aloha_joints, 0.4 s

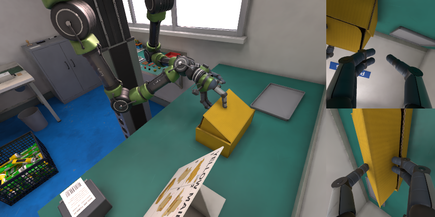R joints -47 4 115 -52 -65 -134, 520 57 138, 55 0 -84, -84 1 -55, 50, tips 0 -35 145, 12 33 146, -12 33 146. L joints -16 -34 136 -59 -64 -27, 448 235 145, 95 -4 -30, -2 98 -22, 25, tips 0 22 145, 12 -20 147, -12 -20 147. Torso joints 585. Base. Camera 745 -477 602, -57 52 -63, 74 66 -12
[-0.286, -0.602, 2.368, -1.034, -1.115, -0.465, 0.20, 0.000, 0.022, 0.145, 0.012, -0.020, 0.147, -0.012, -0.020, 0.147, -0.825, 0.061, 2.010, -0.903, -1.129, -2.337, 0.40, 0.000, -0.035, 0.145, 0.012, 0.033, 0.146, -0.012, 0.033, 0.146, 0.585, 0.000, 0.000, 0.000]

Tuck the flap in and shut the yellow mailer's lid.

[-0.285, -0.602, 2.368, -1.033, -1.115, -0.465, 0.20, 0.000, 0.022, 0.145, 0.012, -0.020, 0.147, -0.012, -0.020, 0.147, -0.852, 0.018, 1.995, -0.998, -1.068, -2.247, 0.28, 0.000, -0.030, 0.144, 0.012, 0.029, 0.146, -0.012, 0.030, 0.147, 0.585, 0.000, 0.000, 0.000]
